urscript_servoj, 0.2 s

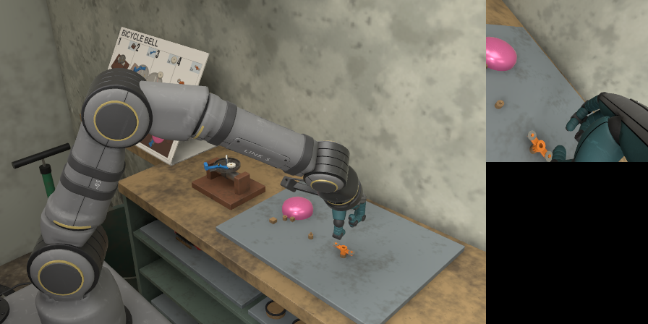R joints 39 17 3 101 38 39 -67, 487 -209 72, 0 1 -100, 99 11 0, 13, tips 14 22 91, 14 57 92, 5 37 62. Torso joints 478. Base. Camera -153 -652 634, 58 66 -48, 74 -68 -3
servoj([0.6773, 0.3050, 0.0580, 1.7658, 0.6706, 0.6815, -1.1771])
rq_move(214)
set_thumb([0.014, 0.022, 0.091])
set_index([0.014, 0.057, 0.092])
set_middle([0.005, 0.037, 0.062])
set_torso([0.478])
set_base([0.000, 0.000, 0.0000])

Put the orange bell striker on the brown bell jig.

servoj([0.6991, 0.3433, 0.0686, 1.7799, 0.7089, 0.6425, -1.2404])
set_middle([0.005, 0.037, 0.061])
